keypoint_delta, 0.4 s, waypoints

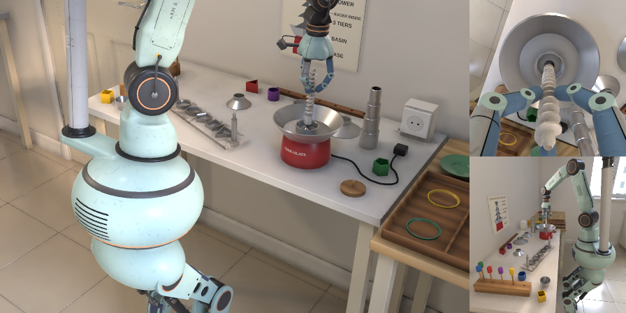R 212 603 1363, -2 100 -1, 60 2 80, 17, tips 0 -15 146, 14 9 146, -15 9 146. Base. Camera 828, 0 52 86, 100 0 0

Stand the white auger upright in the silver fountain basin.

R500513500509501512491501488t500509496i487493493m514493493
